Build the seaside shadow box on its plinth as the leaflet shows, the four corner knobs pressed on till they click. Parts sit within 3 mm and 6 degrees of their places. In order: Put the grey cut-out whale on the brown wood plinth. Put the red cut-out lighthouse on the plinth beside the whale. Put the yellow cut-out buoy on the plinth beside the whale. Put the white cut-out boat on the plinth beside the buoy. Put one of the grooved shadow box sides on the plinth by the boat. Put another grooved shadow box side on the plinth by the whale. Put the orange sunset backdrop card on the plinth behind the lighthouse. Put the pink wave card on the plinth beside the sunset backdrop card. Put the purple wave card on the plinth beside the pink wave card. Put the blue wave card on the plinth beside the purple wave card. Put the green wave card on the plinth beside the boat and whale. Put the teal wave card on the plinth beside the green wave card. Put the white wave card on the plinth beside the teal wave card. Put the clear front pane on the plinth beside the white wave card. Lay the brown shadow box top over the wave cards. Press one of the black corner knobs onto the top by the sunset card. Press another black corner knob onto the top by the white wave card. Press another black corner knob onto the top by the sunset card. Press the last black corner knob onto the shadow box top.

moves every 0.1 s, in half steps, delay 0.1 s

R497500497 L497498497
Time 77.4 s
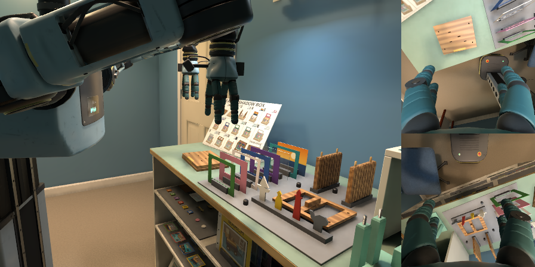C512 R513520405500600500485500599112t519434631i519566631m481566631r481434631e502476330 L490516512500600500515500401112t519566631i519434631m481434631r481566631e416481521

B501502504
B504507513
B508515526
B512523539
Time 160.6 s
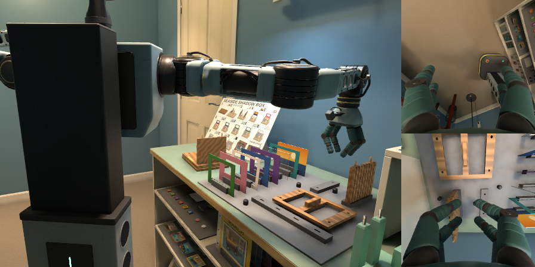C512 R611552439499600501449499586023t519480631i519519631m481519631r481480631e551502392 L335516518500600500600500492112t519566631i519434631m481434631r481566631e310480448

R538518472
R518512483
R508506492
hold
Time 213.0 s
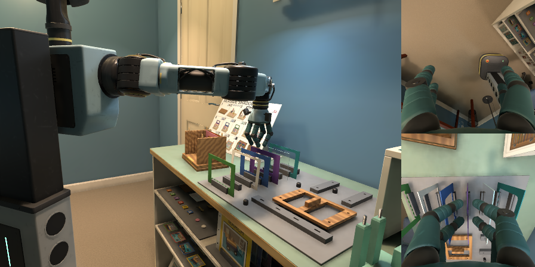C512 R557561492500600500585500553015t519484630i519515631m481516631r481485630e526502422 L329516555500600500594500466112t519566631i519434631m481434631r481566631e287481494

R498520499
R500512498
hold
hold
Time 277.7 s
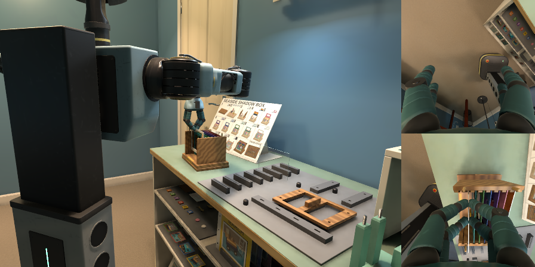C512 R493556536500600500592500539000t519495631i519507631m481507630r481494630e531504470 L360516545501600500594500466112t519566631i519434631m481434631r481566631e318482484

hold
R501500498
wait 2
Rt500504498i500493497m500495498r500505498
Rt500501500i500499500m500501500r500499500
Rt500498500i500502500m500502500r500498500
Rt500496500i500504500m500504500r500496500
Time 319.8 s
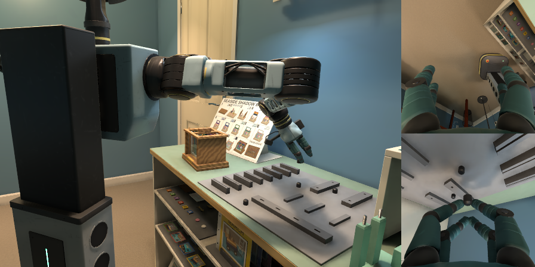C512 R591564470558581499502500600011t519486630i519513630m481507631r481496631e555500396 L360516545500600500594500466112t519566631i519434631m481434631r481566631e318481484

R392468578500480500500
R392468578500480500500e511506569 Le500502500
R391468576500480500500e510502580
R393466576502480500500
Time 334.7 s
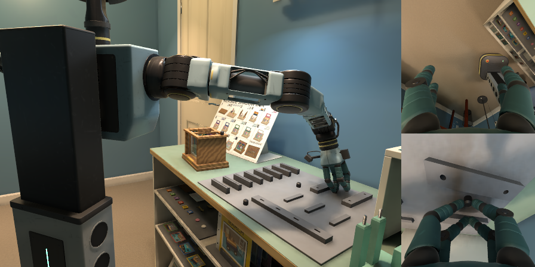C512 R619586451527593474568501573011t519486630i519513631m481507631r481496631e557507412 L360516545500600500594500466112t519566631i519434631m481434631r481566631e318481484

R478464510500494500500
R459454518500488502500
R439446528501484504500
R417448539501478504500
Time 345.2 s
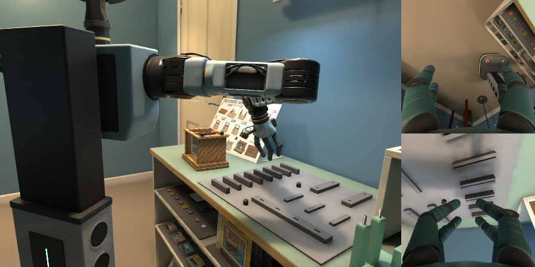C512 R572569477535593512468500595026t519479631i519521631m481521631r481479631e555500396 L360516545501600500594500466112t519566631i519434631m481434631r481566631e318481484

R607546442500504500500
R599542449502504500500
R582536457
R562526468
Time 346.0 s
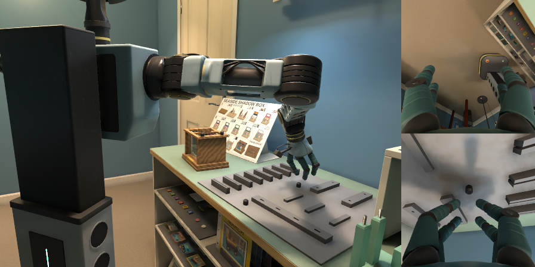C512 R595579465536593511471500596026t519479631i519521631m481521631r481479631e553500392 L360516545500600500594500466112t519566631i519434631m481434631r481566631e318481484

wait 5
R498498500
hold
hold
R498498499
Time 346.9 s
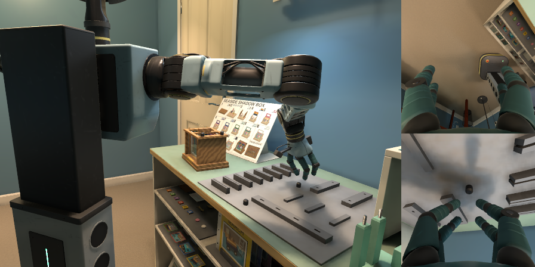C512 R594579465536593510471500596026t519479631i519521631m481521631r481479631e553500392 L360516545500600500594500466112t519566631i519434631m481434631r481566631e318481484

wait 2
R498504499
R498510499
R496518499
R496526501500498500500
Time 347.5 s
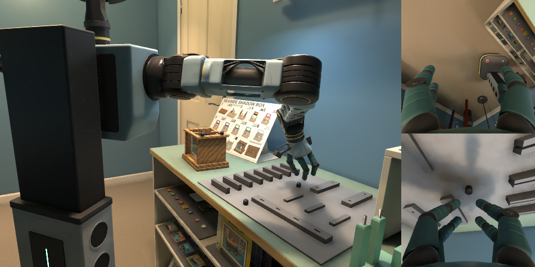C512 R594580465536593510471500596026t519479631i519521631m481521631r481479631e553500392 L360516545500600500594500466112t519566631i519434631m481434631r481566631e318481484

R496530499
R498530499
R498522499
R498514499
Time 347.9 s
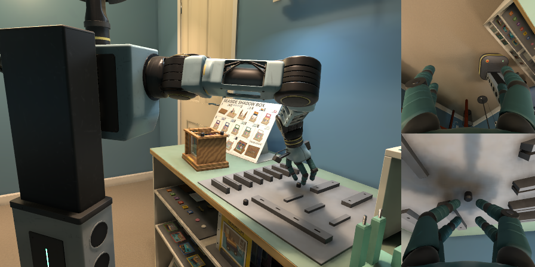C512 R594585466536593510471501596026t519479631i519521631m481521631r481479631e554501394 L360516545500600500594500466112t519566631i519434631m481434631r481566631e318481484

hold
R500502498
hold
hold
hold
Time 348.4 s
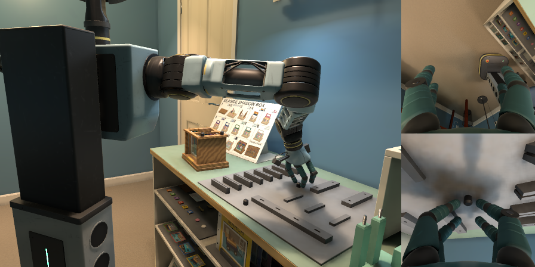C512 R594587466536593511470500596026t519479631i519521631m481521631r481479631e554501394 L360516545500600500594500466112t519566631i519434631m481434631r481566631e318481484

Rt500504501i500495500m500495500r500505500
hold
Rt500504500m500495500r500506500
Rt500506500i500495500m500495500r500506500
Rt500506500i500495500m500495500r500506500
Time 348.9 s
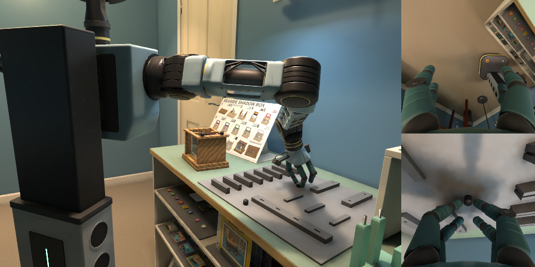C512 R594587466536593511470501596016t519484631i519516631m481516631r481485631e554501394 L360516545500600500594500466112t519566631i519434631m481434631r481566631e318481484

Rt500505500m500495500r500506500
Rt500500499i500501500m500495500r500506500
Rt500499499i500500499m500495500r500506500
Rm500495500r500506500
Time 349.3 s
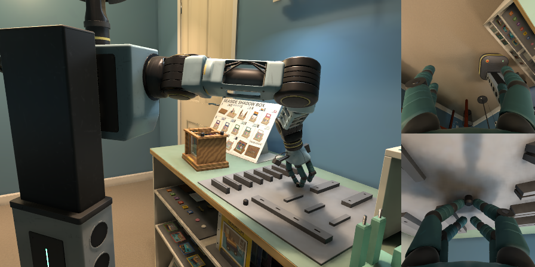C512 R594586466536593511470501596015t519486631i519516632m481510631r481492631e554501394 L360516545500600500594500466112t519566631i519434631m481434631r481566631e318481484

Rm500495500
Rt500501500i500498500m500499500r500502499
Rt500504499i500493498m500494497r500506497
Rt500508497i500488496m500490494r500511494
Rt500509497i500487495m500488494r500513493
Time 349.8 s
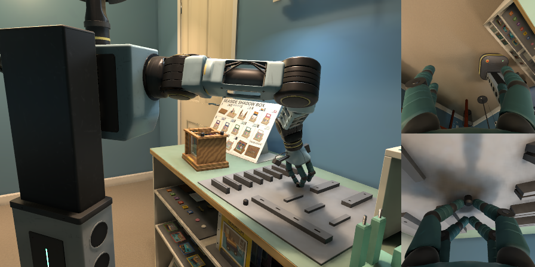C512 R594587466536593511470501596013t519486631i519515631m481507631r481495631e554501394 L360516545500600500594500466112t519566631i519434631m481434631r481566631e318481484

hold
Rt500508497i500487495m500488495
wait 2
R496498501
R493494506
R483486516
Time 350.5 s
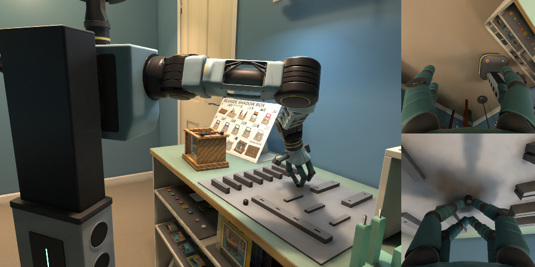C512 R594586466536593511470501596011t519487631i519514631m481507631r481496631e554501395 L360516545500600500594500466112t519566631i519434631m481434631r481566631e318481484

R470478530
R452466549502498501500
R438456567
R427448580500498500500
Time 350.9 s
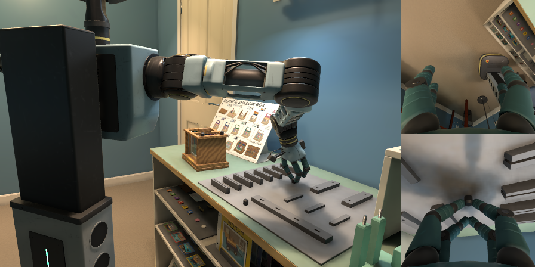C512 R589583470536593511470500595011t519487631i519514631m481507631r481496631e555501396 L360516545500600500594500466112t519566631i519434631m481434631r481566631e318481484

R419446588500498500500
R415446591
R412446594500496500500e512502583
R412448594e508494591
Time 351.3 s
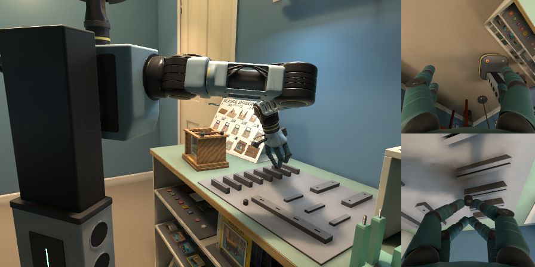C512 R576575485535593512469500595011t519487631i519514631m481507631r481496631e557503405 L360516545500600500594500466112t519566631i519434631m481434631r481566631e318481484

R412448594
R412448594500498500500
R412450594
R412450594500496500500
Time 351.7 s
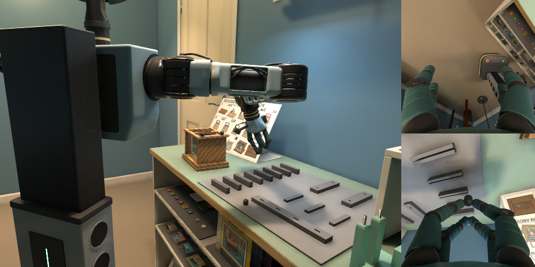C512 R559565504535593512468500595011t519487631i519514631m481507631r481496631e557502426 L360516545500600500594500466112t519566631i519434631m481434631r481566631e318481484

R412450594
R412448594502496500500
R412450594
R410452594e446482606 Le500500502
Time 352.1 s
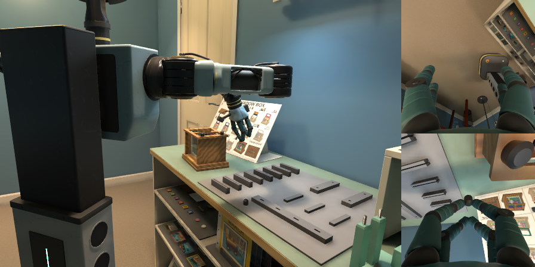C512 R546557518535593512466501594011t519487631i519514631m481507631r481496631e553501440 L360516545500600500594500466112t519566631i519434631m481434631r481566631e318481484

R410456594502496500500e437480604
R411462596e427480603
R411470596502496500500
R414478592
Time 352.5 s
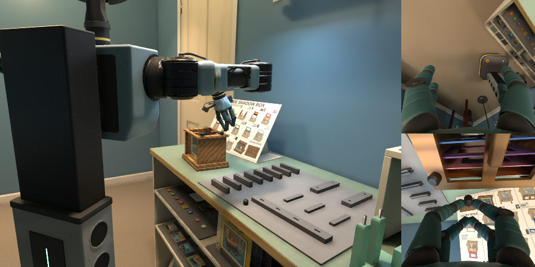C512 R531550535535593513465501594011t519487631i519514631m481507631r481496631e543498458 L360516545500600500594500466112t519566631i519434631m481434631r481566631e318482484

R418484586502496501500
R433490570
R449494554
R471496532502498500500
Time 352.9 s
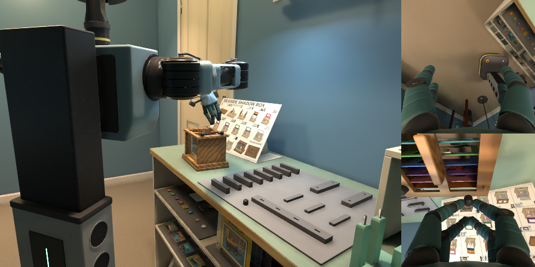C512 R515547552534593513463501593011t519487631i519514631m481507631r481496631e525497474 L360517545500600500594500466112t519566631i519434631m481434631r481566631e318482484

R485498516
hold
hold
hold
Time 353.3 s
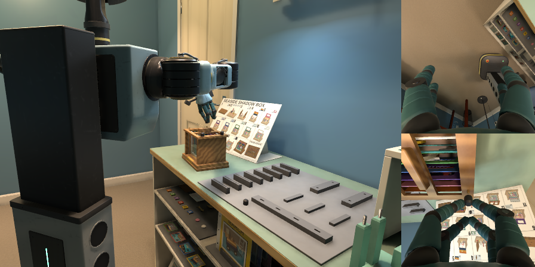C512 R512546555535593513463501593011t519487631i519514631m481507631r481496631e521497476 L360516545500600500594500466112t519566631i519434631m481434631r481566631e318482484

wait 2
R503498497
R505498495
hold
R503500495
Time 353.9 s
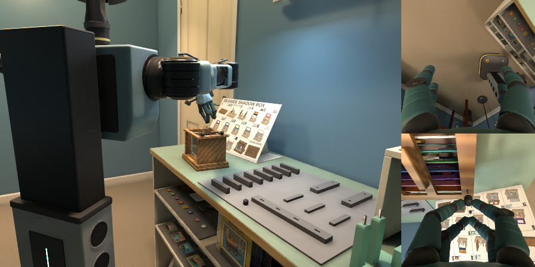C512 R513546555535593514463500593011t519487631i519514631m481507631r481496631e522497476 L360516545501600500594500466112t519566631i519434631m481434631r481566631e318482484

hold
R501500498
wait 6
R501502496
R501506496
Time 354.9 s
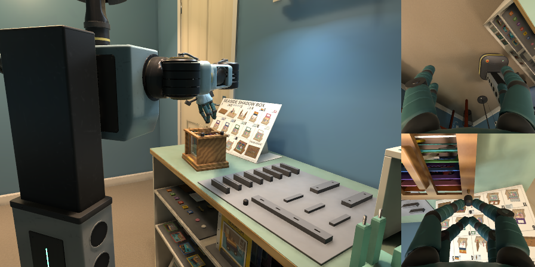C512 R513546555535593514463500593011t519487631i519514631m481507631r481496631e522497476 L360516545501600500594500466112t519566631i519434631m481434631r481566631e318482484

R501512498
R501516498
R501516498
R501512496
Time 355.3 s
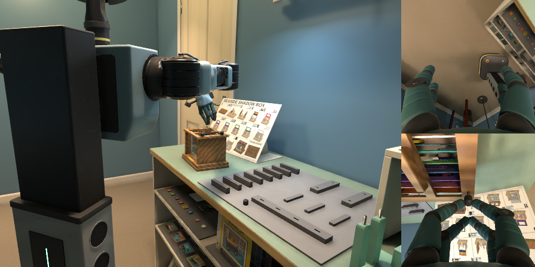C512 R513549555535593514463500593011t519487631i519514631m481507631r481496631e522498476 L360516545501600500594500466112t519566631i519434631m481434631r481566631e318482484

R501510496
R501508498
R501508498
hold
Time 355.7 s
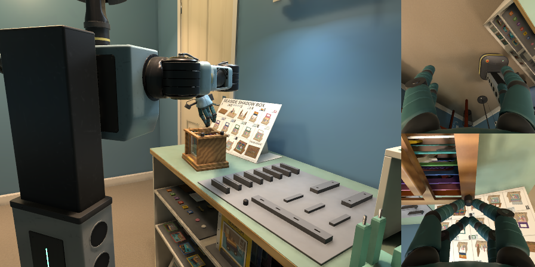C512 R513551555535593514463500593011t519487631i519514631m481507631r481496631e522499476 L360516545501600500594500466112t519566631i519434631m481434631r481566631e318482484

hold
hold
R501500496
hold
hold
